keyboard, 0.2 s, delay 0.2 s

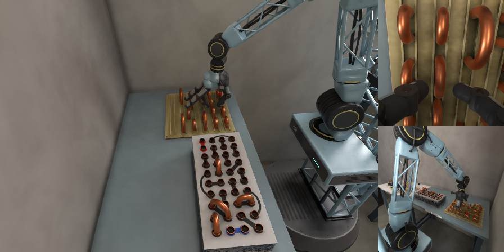R 88 624 860, -6 100 -1, -100 -6 -7, 30, tips 0 -28 175, 30 125 157, 0 26 178, -30 125 157. Base. Camera 694, -3 66 75, 100 5 0

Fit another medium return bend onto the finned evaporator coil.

> x11 thumb 0 1 0 middle 0 -1 0
